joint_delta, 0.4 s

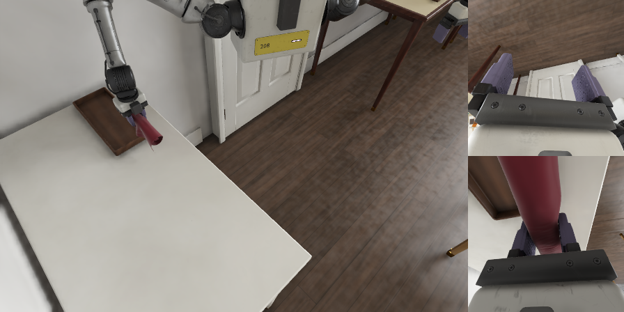R joints 30 126 -75 128 96 -41 -23, 171 -571 103, 0 0 -100, -44 90 0, 36. L joints 42 115 -33 119 112 -91 13, 288 534 313, 0 0 -100, 0 -100 0, 94. Torso joints 265. Base. Camera 980 -432 860, -58 16 -80, 27 96 0

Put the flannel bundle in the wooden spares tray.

R555558351442577546292490 L499500501500500500501500 B500500500
